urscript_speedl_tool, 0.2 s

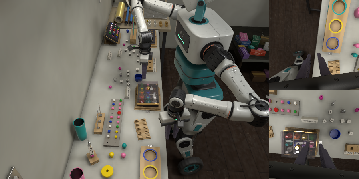R 58 888 1082, 1 100 0, 11 0 99, 36. L 174 906 637, 0 100 0, -98 0 -22, 25. Base. Camera 1029, 0 69 73, 100 0 0

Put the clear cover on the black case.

speedl(in_tool([0.097, 0.216, 0.011, 0.00, 0.00, 0.00]), a=5) # right
rq_move(184) # right
speedl(in_tool([0.000, 0.000, 0.000, 0.00, 0.00, 0.00]), a=5) # left
rq_move(205) # left
set_base([0.000, 0.000, 0.00])
